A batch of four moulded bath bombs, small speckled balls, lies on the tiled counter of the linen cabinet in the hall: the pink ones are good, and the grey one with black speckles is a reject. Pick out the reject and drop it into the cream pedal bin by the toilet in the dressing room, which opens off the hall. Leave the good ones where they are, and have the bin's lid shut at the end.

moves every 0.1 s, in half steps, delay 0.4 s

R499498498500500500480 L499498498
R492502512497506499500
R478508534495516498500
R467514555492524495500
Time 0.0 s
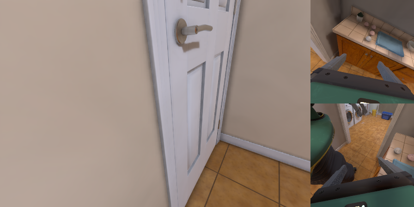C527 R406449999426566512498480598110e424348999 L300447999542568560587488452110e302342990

R459518569491530493500
R457518574491534493500
R455520574491536493500
R458520576488538492500
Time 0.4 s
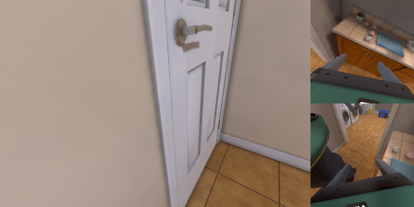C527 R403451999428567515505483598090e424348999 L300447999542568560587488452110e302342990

R458520576488536492500
R458520576491536493500
R458520576491536493500
R458520576491536493500
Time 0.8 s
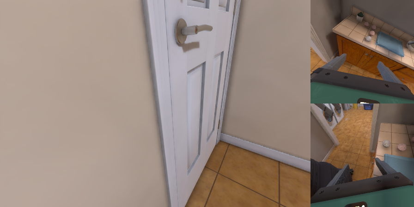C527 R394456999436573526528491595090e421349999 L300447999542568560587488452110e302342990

R458520576490536491500
R457520574490536491500
R457518574491536493500
R460518575491536493500
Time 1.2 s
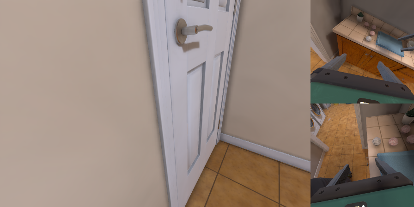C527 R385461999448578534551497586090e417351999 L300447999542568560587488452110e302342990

R460520575491536493500
R459520573490536491500
R458520571490536491500
R461528568493532492500
